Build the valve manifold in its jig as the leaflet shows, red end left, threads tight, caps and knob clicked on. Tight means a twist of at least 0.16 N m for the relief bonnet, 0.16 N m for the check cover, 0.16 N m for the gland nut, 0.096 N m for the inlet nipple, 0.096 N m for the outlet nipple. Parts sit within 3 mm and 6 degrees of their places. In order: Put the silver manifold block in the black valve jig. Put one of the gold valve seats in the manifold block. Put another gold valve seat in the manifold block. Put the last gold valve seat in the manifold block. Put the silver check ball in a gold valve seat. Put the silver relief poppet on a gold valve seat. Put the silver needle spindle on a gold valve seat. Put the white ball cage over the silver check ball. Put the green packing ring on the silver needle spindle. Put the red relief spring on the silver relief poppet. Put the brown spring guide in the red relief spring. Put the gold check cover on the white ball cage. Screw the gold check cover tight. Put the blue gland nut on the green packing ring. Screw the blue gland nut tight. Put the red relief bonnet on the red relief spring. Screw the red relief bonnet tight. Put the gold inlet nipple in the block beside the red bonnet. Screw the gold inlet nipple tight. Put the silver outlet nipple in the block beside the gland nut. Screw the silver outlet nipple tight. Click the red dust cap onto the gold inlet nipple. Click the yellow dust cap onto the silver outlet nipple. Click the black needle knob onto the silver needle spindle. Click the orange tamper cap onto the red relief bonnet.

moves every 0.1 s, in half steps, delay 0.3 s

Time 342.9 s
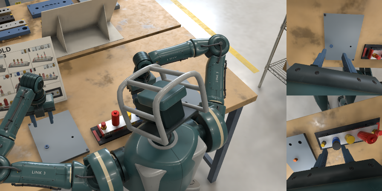C546 R511753494499600500413500451033e585699510 L413752454499600500596501529051e396724385

R579512579e576542491
R578520577e570542488
R577526575e564546486
R577534575e557546485
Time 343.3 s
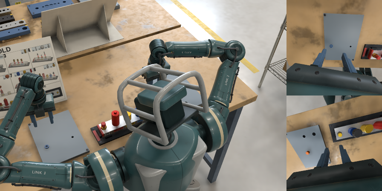C546 R526753508499600500413499451033e603708509 L413752454499600500596501529051e396724385

R573544571e549548487
R565552564e541548489
R550558551e530538489
R537558538
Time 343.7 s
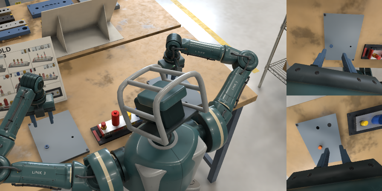C546 R543759525499600500413499451033e616719506 L413752454499600500596501529051e396724385

R521548521
R509538509
R502524504
R500510500
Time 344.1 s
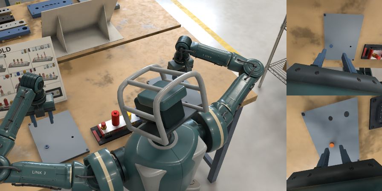C546 R553771534499600500413499451033e621726504 L413752454499600500596501529051e396724385

hold
R500500500
hold
hold
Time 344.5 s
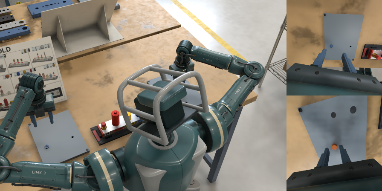C546 R554775535499600500413500451033e622727504 L413752454499600500596501529051e396724385

hold
R500504500
R500510500
R500518500
R500522500
R499518498
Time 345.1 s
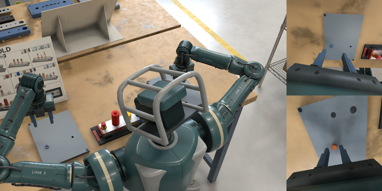C546 R554776535499600500413500451033e622727504 L413752454499600500596501529051e396724385

R499510498
hold
hold
R500500500500502500468
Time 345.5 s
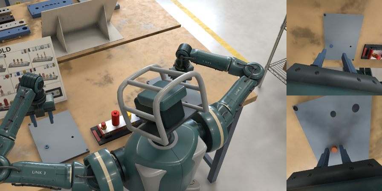C546 R553780535499600500413500451033e622728504 L413752454499600500596501529051e396724385

hold
R500500500500500500500
hold
hold
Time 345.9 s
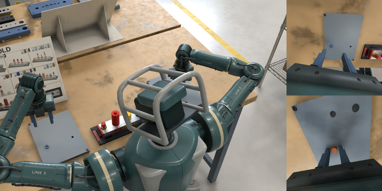C546 R553780535499600500412500452019e622728504 L413752454499600500596501529051e396724385

hold
R500494500
R498486501
R493466495
R485446487
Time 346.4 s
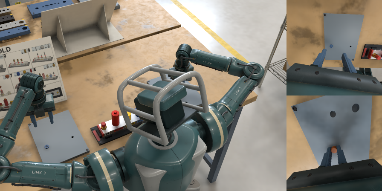C546 R553779535499600500412500452018e622728504 L413752454499600500596501529051e396724385

R467434474
R451432460e466454512
R439438448
R434448443
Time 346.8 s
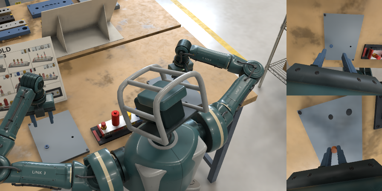C546 R548767531499600500412500452018e619724505 L413752454499600500596501529051e396724385

R430458441
R427462438
R424468437e435450508
R424472437e430448503
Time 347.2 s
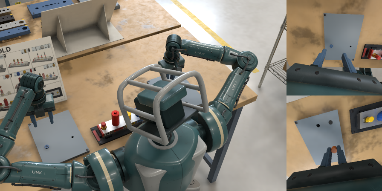C546 R536758520500600501412500452018e609714509 L413752454499600500596501529051e396724385

R422476438
R422480436
R423484435
R422486433
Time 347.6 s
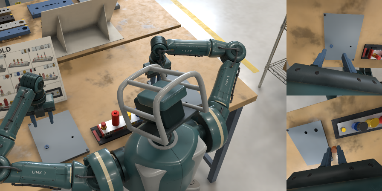C546 R517751505500600501412500452018e594703510 L413752454499600500596501529051e396724385

R422488433e414464484
R421492434e413468478
R422498436e414476475
R425504439e417484476
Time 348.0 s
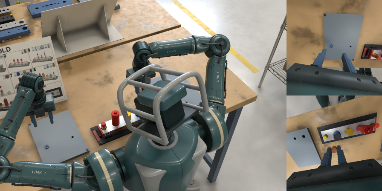C546 R503748492500600500412500452018e575695509 L413752454499600500596501529051e396724385

R436510447e427490478
R447518455e439496481
R465522470
R481524485
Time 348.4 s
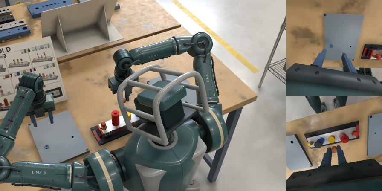C546 R487748479500600500412500452018e557691503 L413752454499600500596501529051e396724385

R493516495
R497510499
R500504500
hold
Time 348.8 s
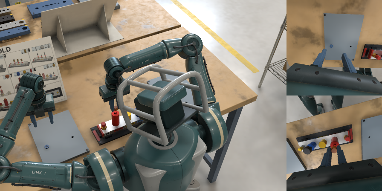C546 R481753475500600500412500452018e551692502 L413752454499600500596501529051e396724385

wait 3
R500502500
R500504500
R500510500
R500516500
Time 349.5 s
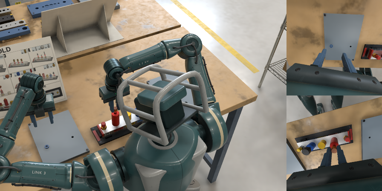C546 R481753475500600500412500452018e551692502 L413752454499600500596501529051e396724385

R500522500
R500524500
R500520500
R500514500
